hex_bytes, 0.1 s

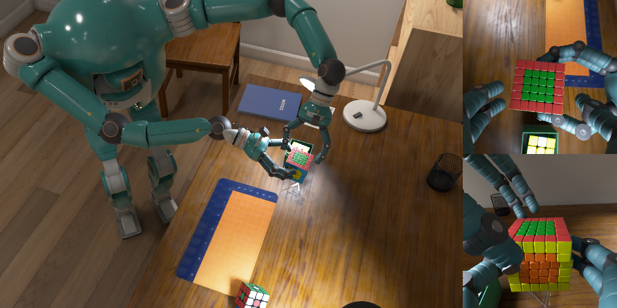R 187 997 807, 91 28 -32, -33 -1 -94, 59, tips 0 -40 146, 12 37 147, -12 37 147. L 210 961 821, -26 86 -44, -93 -11 35, 84, tips 0 51 145, 12 -50 147, -12 -50 147. Camera 1136, 1 76 64, 100 -1 0

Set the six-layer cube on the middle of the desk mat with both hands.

8008028007FF800800A518008008008008008008008008008047FA87F80080080054F800800800800800800800800800
